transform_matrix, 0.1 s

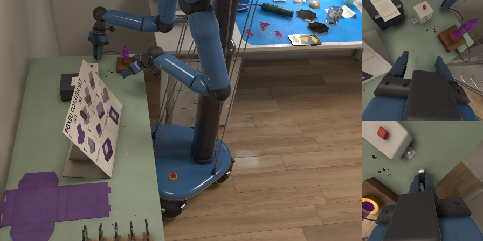R 439 -285 34, 16 18 -97, 75 -66 0, 16. L 296 -14 133, 46 -49 -74, -73 -69 1, 70. Base. Camera 410 1415 1288, -18 -67 -72, -98 19 6
right matrix: 0.644 0.748 0.163 0.439 0.726 -0.664 0.178 -0.285 0.241 0.003 -0.970 0.034; gripper: 0.016
left matrix: 0.514 -0.727 0.456 0.296 -0.536 -0.687 -0.490 -0.014 0.669 0.008 -0.743 0.133; gripper: 0.070
base: 0.000 0.000 0.000

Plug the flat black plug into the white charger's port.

right matrix: 0.735 0.648 0.198 0.432 0.630 -0.761 0.154 -0.269 0.251 0.011 -0.968 0.057; gripper: 0.000
left matrix: 0.514 -0.727 0.456 0.296 -0.536 -0.687 -0.491 -0.014 0.670 0.008 -0.743 0.133
